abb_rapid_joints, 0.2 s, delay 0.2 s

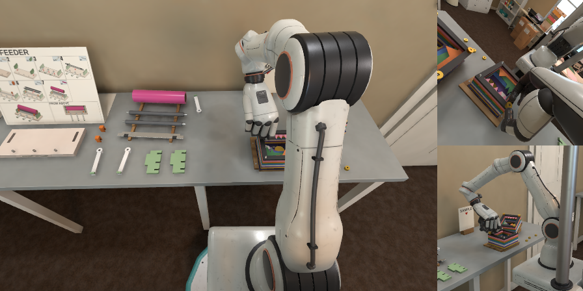R joints -5 29 92 -45 117 131, 515 0 860, 1 1 -100, -96 -28 -1, 7, tips 24 46 155, 26 87 156, 9 61 104, -14 57 90, -30 54 81. Torso joints 417. Base. Head 0 54. Camera 15 157 1473, 58 0 -81, 0 -100 0
MoveAbsJ [-5.3,28.5,92.1,-45.1,116.9,131.1], vmax, fine, tool0;
g_MoveTo 6.6;
Set_thumb [23.8,46.4,154.8];
Set_index [25.5,87.2,156.5];
Set_middle [8.6,61.4,103.8];
Set_ring [-14.0,56.7,89.9];
Set_little [-30.2,54.4,81.4];
Set_torso [416.6];
Set_base [0.0,0.0,0.0];
Set_head [-0.1,54.4];

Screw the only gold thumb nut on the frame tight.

MoveAbsJ [-15.3,16.9,109.5,-58.5,94.3,109.9], vmax, fine, tool0;
g_MoveTo 6.3;
Set_thumb [23.7,46.7,154.8];
Set_index [25.5,86.9,156.3];
Set_middle [8.7,61.5,105.2];
Set_ring [-14.0,56.6,92.8];
Set_little [-29.9,55.3,84.4];
